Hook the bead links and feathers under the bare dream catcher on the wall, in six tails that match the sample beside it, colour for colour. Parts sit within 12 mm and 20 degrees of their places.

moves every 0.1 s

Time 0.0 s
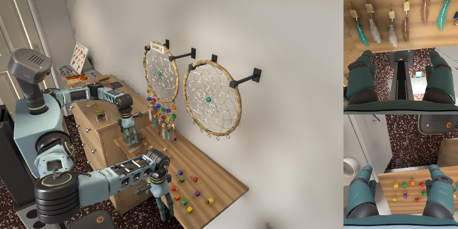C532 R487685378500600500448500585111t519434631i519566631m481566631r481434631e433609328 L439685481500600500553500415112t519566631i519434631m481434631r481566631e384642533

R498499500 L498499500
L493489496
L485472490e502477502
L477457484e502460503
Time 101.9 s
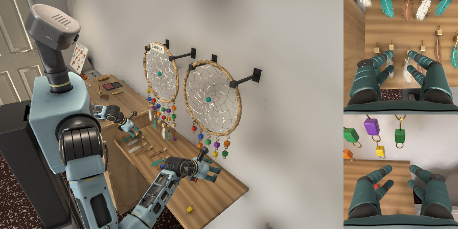C532 R540670404565560546561494421034t519475631i519525631m481524631r481476631e461649317 L445695502543584533558502419029t519523631i519477631m481478631r481522631e345641484

R471539472465498529500e532489505
R471540472465497531500
R472540473465496532500
R473540474466496533500
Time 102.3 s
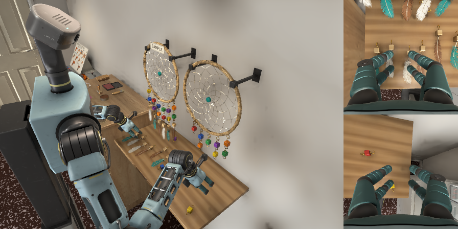C532 R531684394540590517567484427034t519475631i519525631m481525631r481475631e471646319 L445695502543584533558502419029t519523631i519477631m481478631r481522631e345641484

R474539475467495533500
R477537479471496531500
R480533482476496527500
R486526488483497520500
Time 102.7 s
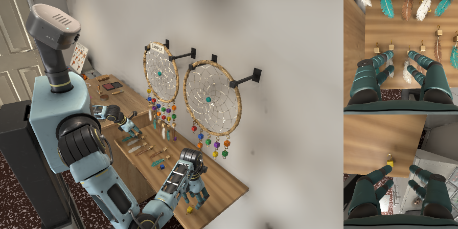C532 R523697386507599486576485436034t519475631i519525631m481525631r481475631e478647330 L445695502543584533558502419029t519523631i519477631m481478631r481522631e345641484

R491517492489498512500
R495509496
R498504498498500502500
hold
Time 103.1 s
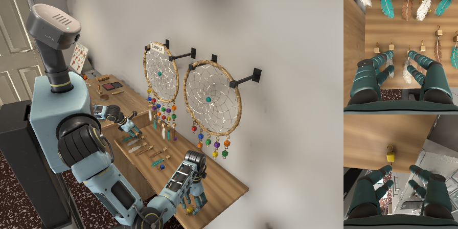C532 R520701384497597476578487439034t519475631i519525631m481525631r481475631e479648334 L445695502543584533558502419029t519523631i519477631m481478631r481522631e345641484

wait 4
R499499500
hold
hold
R497507501500502500500
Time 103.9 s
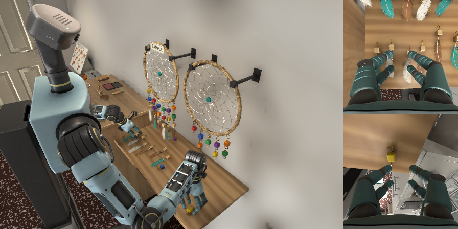C532 R520701384497597476578487439034t519475631i519525631m481525631r481475631e479648334 L445695502543584533558502419029t519523631i519477631m481478631r481522631e345641484

R496515501500504500500
R496520501
R498521500
R499517500
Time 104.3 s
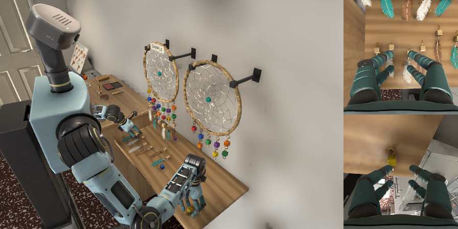C532 R520708385496597476576487436034t519475631i519525631m481525631r481475631e478649335 L445695502543584533558502419029t519523631i519477631m481478631r481522631e345641484

R499514500
R497510501
R495508503501500500500
R493508504502500502500t500499501
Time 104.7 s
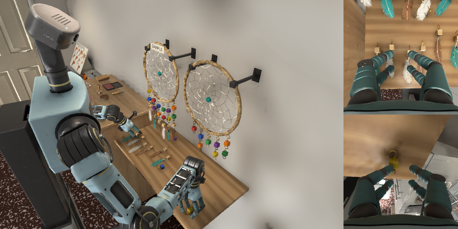C532 R519710385496597477576488436030t518479629i519525631m481525631r481475631e477650336 L444695502543584533558502419029t519523631i519477631m481478631r481522631e345641484

R492509506502500503500t500496502
R490509507503500505500
R490508508504500505500t500498501
R489506508505500506500
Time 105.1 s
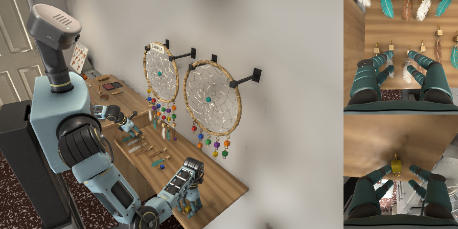C532 R516713388491598480576494436035t518474632i519525631m481525631r481475631e476651337 L445696502543584533558502419029t519523631i519477631m481478631r481522631e345641484

R490506507505500505500t500501500
R492505505
hold
hold
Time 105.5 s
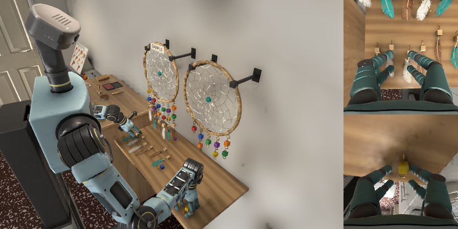C532 R513715390487598484577500436034t518475631i519525631m481525631r481475631e475652338 L445695502543584533558502419029t519523631i519477631m481478631r481522631e345641484

Rt500506500i500493500m500495500r500506500
Ri500489500m500489500r500510500
Rt500506500i500494500r500505500
Rt500506500i500494500m500495500r500505500
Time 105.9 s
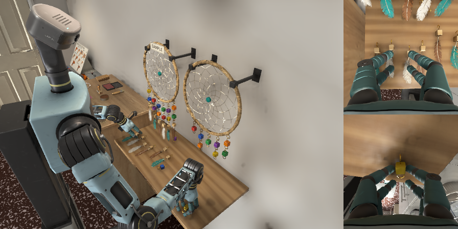C532 R513715390487598484576500436020t518481632i519518631m481516631r481482631e475652338 L445695502543584533558502419029t519523631i519477631m481478631r481522631e345641484

Rt500502499i500497499
Rt500508497i500487495m500490496r500512496
Rt500514494i500477490m500480491r500522491
Rt500519491i500472485m500474486r500527486
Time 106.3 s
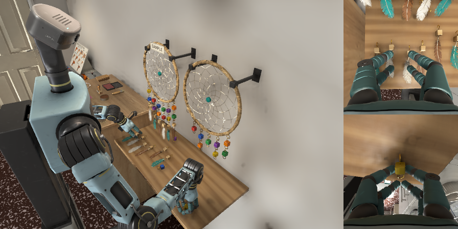C532 R513715390487598484576500436014t518484630i519514631m481506627r481494627e475652338 L445695502543584533558502419029t519523631i519477631m481478631r481522631e345641484

Rm500481490r500520489
Rt500517493i500474487m500485492r500515492
Rt500516494i500475488m500486493r500514493
Rt500515494m500487493r500513493
Ri500476489m500488494r500512493
Rt500514495i500477490r500511494
Ri500478490m500489495
Rt500513495m500490495r500510494
Ri500479490r500509495
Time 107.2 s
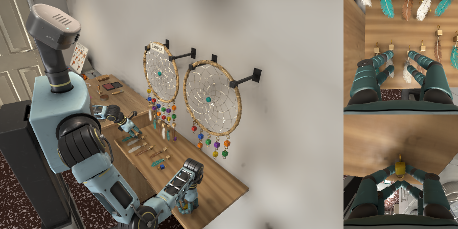C532 R513715390487598484576500436014t518484630i519514631m481506627r481495627e475652338 L445695502543584533558502419029t519523631i519477631m481478631r481522631e345641484

R499492501501500499500t500512496i500481491m500492496r500508496
R498479505502501497500i500481492
R497465514505501493500t500511496r500507496e501497492
R495456524509502488500i500482492m500493497
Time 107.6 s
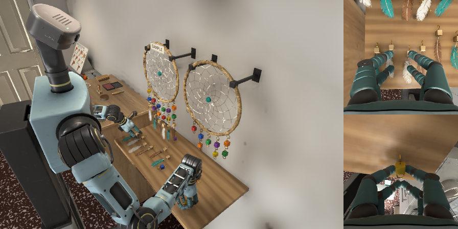C532 R513708393491599488576499435014t518484631i519515631m481506627r481494628e475652336 L445695502543584533558502419029t519523631i519477631m481478631r481522631e345641484

R493452535513503483500t500511496i500483493r500506497
R491450544517504479500m500494497
R490449550519504477500
R491449553520504476500
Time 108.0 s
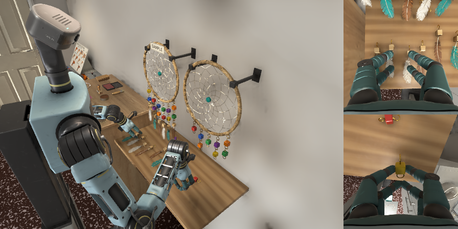C532 R511694405511599503573494432014t518484631i519515631m481506627r481494627e473652335 L445695502543584533558502419029t519523631i519477631m481478631r481522631e345641484

R491449553521505476500t500510497
R492449554522505476500
R492449554522504477500e497506519
R492449555522503477500i500484493r500505497e498506523
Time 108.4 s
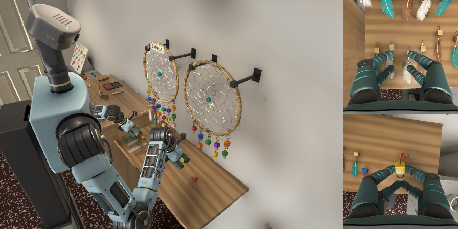C532 R509675425540588527567492426014t518484631i519515631m481506627r481494628e471655340 L445695502543584533558502419029t519523631i519477631m481478631r481522631e345641484

R493449555522503477500t500509497i500485494m500495498r500505498e499505525
R493449555523503477500m500496498r500504498e498505528
R494450554523503477500i500486494m500497499e498504530
R495451554523502478500e498503531
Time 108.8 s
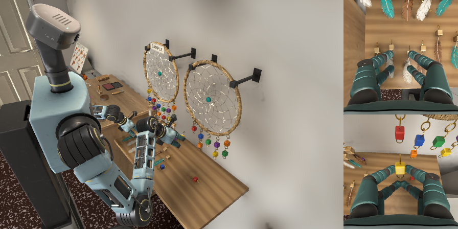C532 R507658444561566544562495422014t518484631i519515631m481506628r481494628e470656350 L445696502543584533558502419029t519523631i519477631m481478631r481522631e345641484

R498456550521501480500e499501530
R501463543518501483500e501499527
R503474532513500488500r500503499
R504484520508500493500t500508498
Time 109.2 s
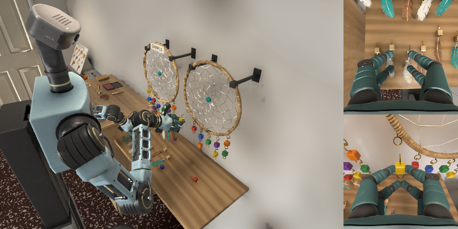C532 R508646458571545554561500421014t518484631i519515631m481507628r481494628e470656359 L445696502543584533558502419029t519523631i519477631m481478631r481522631e345641484

R504492509i500487495m500497499
R502497503
hold
Rt500507498i500489496m500499500r500501500
Rt500506498i500491497m500501500r500499500
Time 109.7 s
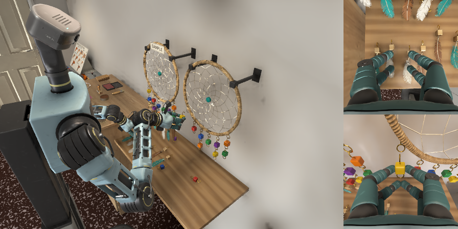C532 R509645460572543555561500421015t518483631i519515631m481507628r481493628e471656361 L445696502543584533558502419029t519523631i519477631m481478631r481522631e345641484

Rt500505498i500492497m500502500
Ri500493497r500498500
Rm500502501
R499499497t500507498i500489496m500498500r500502500
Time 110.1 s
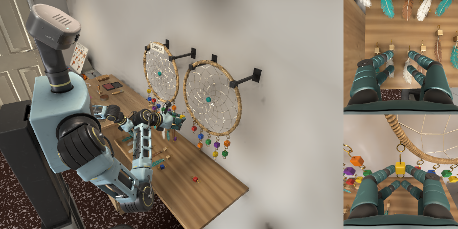C532 R509645460571543555561500421015t518483631i519515631m481509628r481492628e471656361 L445696502543584533558502419029t519523631i519477631m481478631r481522631e345641484

Rt500509497i500485494m500494498r500507498
Rt500510496i500483493m500492496r500508496
Rm500494497r500506497
Rt500508497i500486494m500496498r500503498
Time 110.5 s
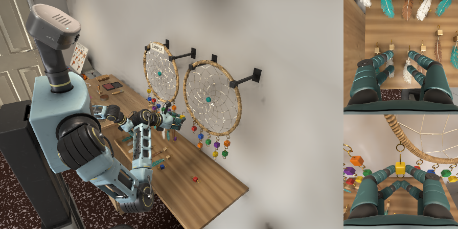C532 R509645460571543555561500421014t518484631i519515631m481507628r481494628e471656361 L445696502543584533558502419029t519523631i519477631m481478631r481522631e345641484

Ri500486495m500497499r500502499
Rr500503499
R500499499t500509497i500485494m500496498r500505498
R503499501
R507498503
R510499506
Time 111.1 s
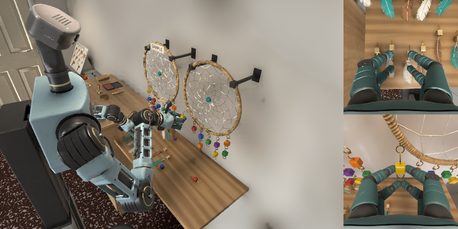C532 R510645461572543555561500421015t518484631i519515631m481507628r481494628e471656361 L445696502543584533558502419029t519523631i519477631m481478631r481522631e345641484

R511499507
R511499507t500508497i500486494r500503498
R509499505
R506501503
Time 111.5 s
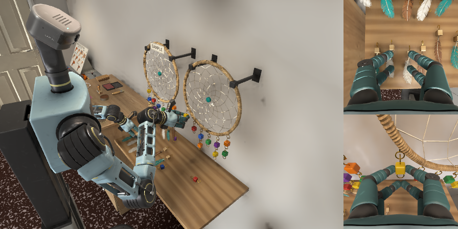C532 R514645463572543555561500421015t518484631i519515631m481507628r481494627e472655364 L445696502543584533558502419029t519523631i519477631m481478631r481522631e345641484

R503504502
R501506500t500510496i500483493m500494497r500506497
R500507499t500511496r500507497
R500507498m500493497
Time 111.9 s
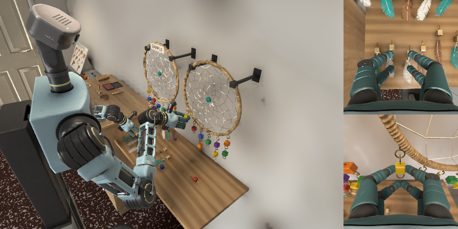C532 R514647464571543555561500421014t518484631i519515631m481506627r481494627e472655364 L445696502543584533558502419029t519523631i519477631m481478631r481522631e345641484

R499506498i500482492r500507497
R499504498r500507497
hold
hold
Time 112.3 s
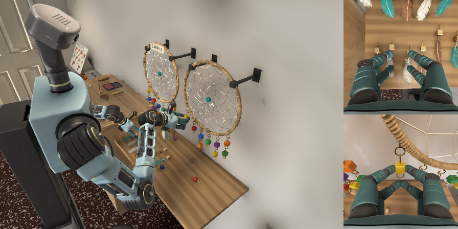C532 R514648464572542556561500421014t519484631i519515631m481506628r481494627e471655363 L445696502543584533558502419029t519523631i519477631m481478631r481522631e345641484

R500501498500500500500t500508498i500486495m500495498r500505498
R500499498t500503499i500495498m500498499r500502499
Rt500499500i500501500m500501500r500499500
R499499498
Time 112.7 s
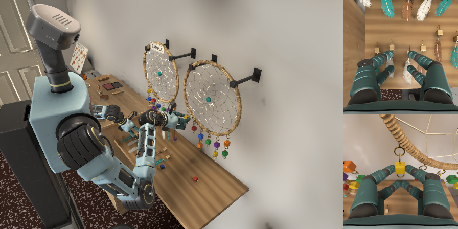C532 R514648464572542556561500421016t519483631i519516631m481507628r481493628e471655363 L445696502543584533558502419029t519523631i519477631m481478631r481522631e345641484

R497499498t500498500i500502500m500502500r500497500e503499499
R495499496t500496500i500504500m500504500r500496500
R490500492t500491500i500509500m500513502r500487502
R485503487498500501500t500494500i500508500m500514503r500486503
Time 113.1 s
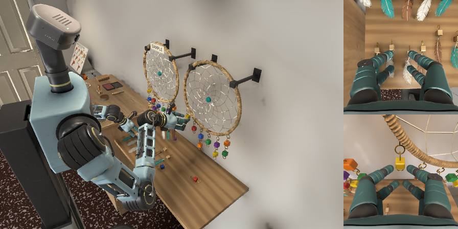C532 R513648463572542555561500421025t519478631i519520631m481511628r481489628e472655362 L445696502543584533558502419029t519523631i519477631m481478631r481522631e345641484

R478511483494501505500m500512503r500488503
R473521482489501510500i500502500m500508502r500492502
R471535483482501517500e489503506
R472546484476501523500m500503500r500497500e491502514
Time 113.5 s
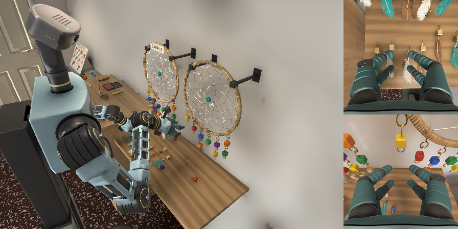C532 R505654458568554550561498421034t519475631i519525631m481523631r481477631e468657361 L445695502543584533558502419029t519523631i519477631m481478631r481522631e345641484

R473555485472500527500r500498500e491500521
R473558487470500530500e491499526
R474560488469499531500
R475560488469499532500
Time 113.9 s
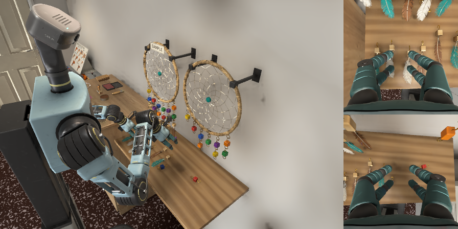C532 R496676452542588523563490423034t519475631i519525631m481525631r481475631e465657368 L445696502543584533558502419029t519523631i519477631m481478631r481522631e345641484

R476560489470499532500
R477558490472499531500
R480552491477499527500e501490528
R483544493482499522500e508488521
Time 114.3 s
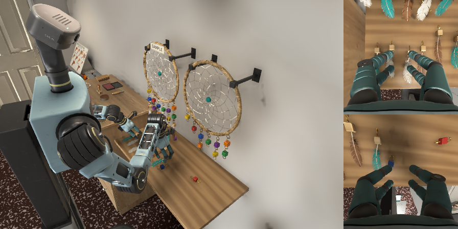C532 R489693449514599496567487427034t519475631i519525631m481525631r481475631e463655379 L445696502543584533558502419029t519523631i519477631m481478631r481522631e345641484

R489531494488500514500e510491513
R495519496493500508500
R498508497
R499503498
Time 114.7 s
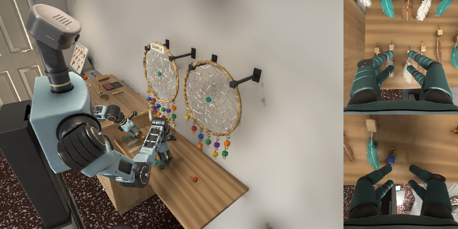C532 R486702448501599484569488429034t519475631i519525631m481525631r481475631e465652382 L445696502543584533558502419029t519523631i519477631m481478631r481522631e345641484

hold
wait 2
R500507500501501500500
R499514500
R499520500
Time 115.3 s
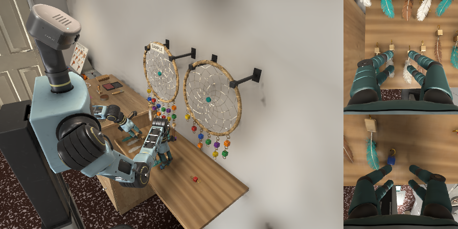C532 R486704448501599485569488428034t519475631i519525631m481525631r481475631e465652382 L445696502543584533558502419029t519523631i519477631m481478631r481522631e345641484

R499520500
R499517499
R499513500
R497510501
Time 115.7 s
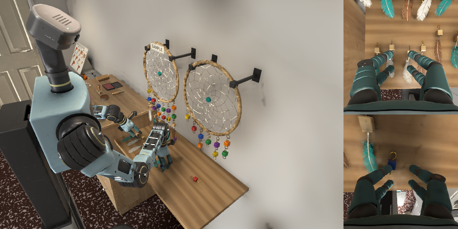C532 R486710448501599485568488428034t519475631i519525631m481525631r481475631e464652383 L445696502543584533558502419029t519523631i519477631m481478631r481522631e345641484

R496508504e503497504
R495508506502501501500e504496503
R495509508503501502500e505496503
R495509509505501503500t500495502e504497501
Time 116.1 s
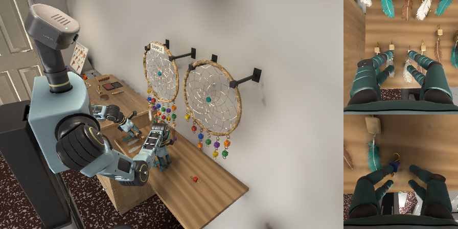C532 R484711451500599488568491428032t519476630i519525631m481525631r481475631e465651384 L444695502543584533558502419029t519523631i519477631m481478631r481522631e345641484

R494509510505500503500e503499501
R491507509506500504500e502500499
R489506506506500503500t500501500e501501496
R491504502505500502500e501501495
